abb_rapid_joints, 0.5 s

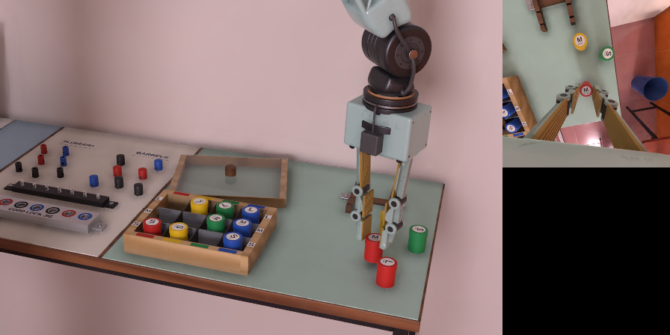R joints -27 51 97 0 32 -33, 761 375 73, 0 0 -100, 87 -50 0, 34. Torso joints 166. Base. Camera 677 -787 740, -11 89 -43, 99 13 2
MoveAbsJ [-27.1,51.0,96.8,0.4,32.2,-33.2], vmax, fine, tool0;
g_MoveTo 33.5;
Set_torso [166.1];
Set_base [0.0,0.0,0.0];

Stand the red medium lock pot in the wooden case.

MoveAbsJ [-29.8,44.3,104.1,0.3,31.7,-25.8], vmax, fine, tool0;
g_MoveTo 30.8;
Set_base [0.0,-0.1,0.0];
